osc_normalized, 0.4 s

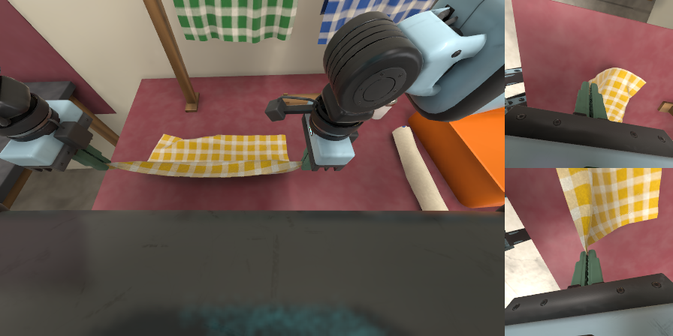R 355 -116 959, -1 0 -100, 100 2 -1, 2. L 354 324 958, 0 -1 -100, 100 1 0, 2. Base. Head 0 63. Camera 183 0 1275, 45 0 -89, 0 -100 0

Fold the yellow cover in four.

[0.040, -0.003, 0.049, 0.000, -0.007, 0.000, 1.00, 0.038, 0.008, 0.051, 0.000, -0.020, 0.000, 1.00, 0.000, 0.000, 0.000, 0.000, 0.000]
